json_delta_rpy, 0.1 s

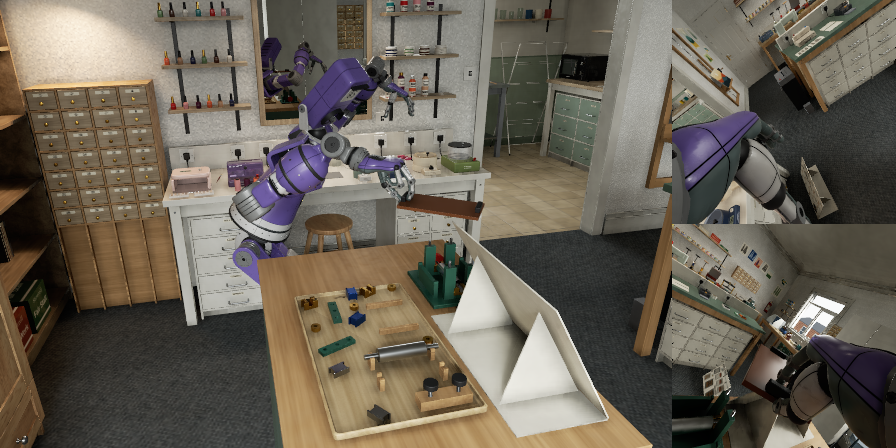R 409 -558 1157, 46 -16 -87, 82 -30 49, 11, tips 14 34 124, 24 59 125, 5 60 126, -10 38 59. L 402 380 1205, 0 0 -100, -94 -34 0, 96, tips 15 12 123, 21 -106 124, 4 -106 125, -13 -107 122. Base. Camera 374 -1795 1580, -11 92 -37, 99 11 -2

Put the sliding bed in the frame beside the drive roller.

{"right": {"position": {"x": 3.6, "y": 2.5, "z": -3.8}, "rotation": {"roll": 0.0, "pitch": 0.1, "yaw": 3.4}, "grip": 0.00}}
